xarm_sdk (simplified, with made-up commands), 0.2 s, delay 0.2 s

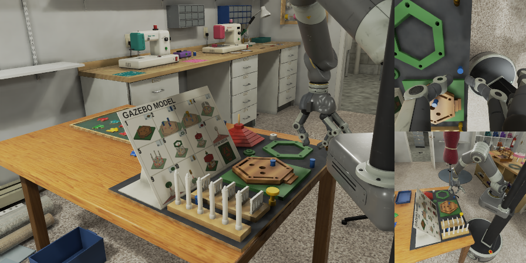R 492 80 103, 0 0 -100, -67 -74 0, 26, tips 0 -29 175, 30 122 159, 0 21 177, -30 123 158. Base. Camera -574 468 527, 94 1 -33, -1 -100 -4
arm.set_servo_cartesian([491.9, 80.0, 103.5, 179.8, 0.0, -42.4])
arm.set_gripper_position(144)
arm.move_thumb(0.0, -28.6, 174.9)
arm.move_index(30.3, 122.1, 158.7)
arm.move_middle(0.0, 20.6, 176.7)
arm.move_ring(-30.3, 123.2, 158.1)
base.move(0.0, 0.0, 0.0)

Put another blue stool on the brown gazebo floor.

arm.set_servo_cartesian([492.3, 79.4, 96.1, 179.8, -0.1, -40.3])
arm.set_gripper_position(150)
arm.move_thumb(0.0, -27.1, 175.7)
arm.move_index(30.3, 124.0, 157.1)
arm.move_middle(0.0, 24.6, 178.0)
arm.move_ring(-30.3, 124.3, 156.4)
